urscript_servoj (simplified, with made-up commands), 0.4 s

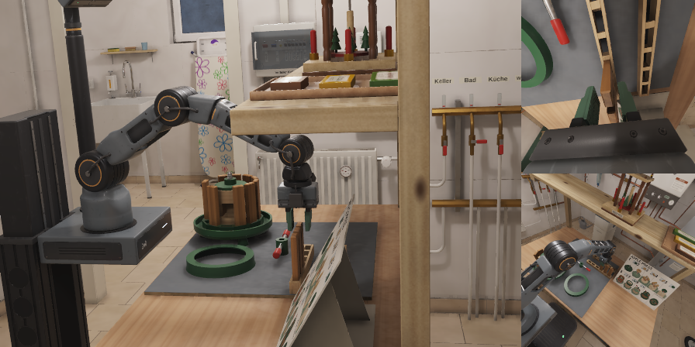R joints 12 49 66 0 65 -103, 627 -123 148, 0 1 -100, 100 0 0, 32. Torso joints 585. Base. Camera 875 -1728 657, -20 95 -22, 98 19 -6
servoj([0.2144, 0.8636, 1.1450, 0.0046, 1.1388, -1.7902])
rq_move(168)
set_torso([0.585])
set_base([0.000, 0.000, 0.0000])

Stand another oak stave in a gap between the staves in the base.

servoj([0.2142, 0.8637, 1.1435, 0.0046, 1.1401, -1.7872])
rq_move(236)
set_base([0.000, 0.000, 0.0003])
